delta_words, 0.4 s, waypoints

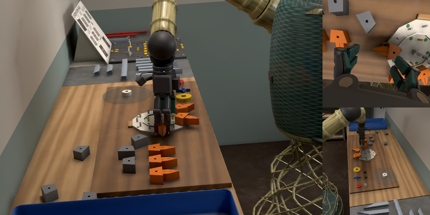R -25 608 1487, -2 100 0, 16 0 99, 91. Camera 704, -2 36 93, 100 6 0

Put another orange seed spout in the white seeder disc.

R near 30 cw 16 tipright 1 open 6
